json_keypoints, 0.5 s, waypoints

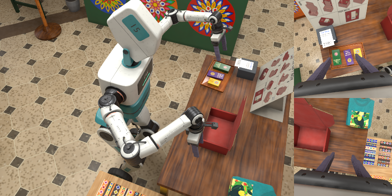R 516 -234 1021, 20 1 -98, 1 -100 0, 70. L 477 471 1019, 34 -4 -94, -14 -99 0, 100. Base. Camera 544 -918 2233, -25 57 -78, 93 37 -2
{"right": {"points": [491.2, -234.2, 1138.2, 515.3, -188.5, 1020.9, 515.9, -278.6, 1020.5]}, "left": {"points": [436.7, 476.3, 1131.7, 468.6, 411.5, 1018.6, 485.2, 530.3, 1018.9]}, "base": [0.0, 0.0, 0.000]}

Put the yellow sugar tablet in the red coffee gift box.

{"right": {"points": [490.4, -233.9, 1099.0, 514.5, -188.2, 981.7, 515.1, -278.3, 981.3]}, "left": {"points": [436.2, 476.0, 1092.9, 468.2, 411.3, 979.9, 484.8, 530.1, 980.2]}}
